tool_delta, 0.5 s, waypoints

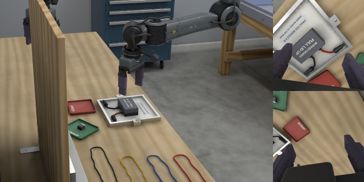R -318 536 1498, 0 100 0, -98 0 19, 94. L 4 689 1471, 0 100 -1, -56 -1 -83, 94. Base. Camera 818, 2 43 90, 100 -4 0

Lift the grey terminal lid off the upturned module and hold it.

R500500500 L488483519500500570500 B500500500
